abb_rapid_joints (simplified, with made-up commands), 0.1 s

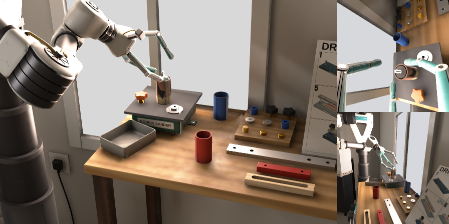R joints 59 12 -114 125 1 -69 -103, 343 266 168, 42 62 -66, -37 -55 -75, 62, tips 0 -37 199, 33 19 199, -32 19 200. Torso joints 481. Camera 969 -990 777, -39 79 -47, 91 42 -3
MoveAbsJ [59.5,11.9,-114.1,124.6,1.1,-68.7,-103.2], v10, fine, tool0;
g_MoveTo 62.2;
Set_thumb [0.0,-37.3,199.0];
Set_index [32.6,18.9,199.2];
Set_middle [-32.4,18.8,199.6];
Set_torso [480.9];

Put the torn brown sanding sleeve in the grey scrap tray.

MoveAbsJ [58.1,11.7,-115.0,121.7,-0.6,-66.5,-102.9], v150, fine, tool0;
g_MoveTo 61.6;
Set_thumb [0.0,-36.4,199.1];
Set_index [32.3,18.4,199.2];
Set_middle [-31.6,17.9,199.6];
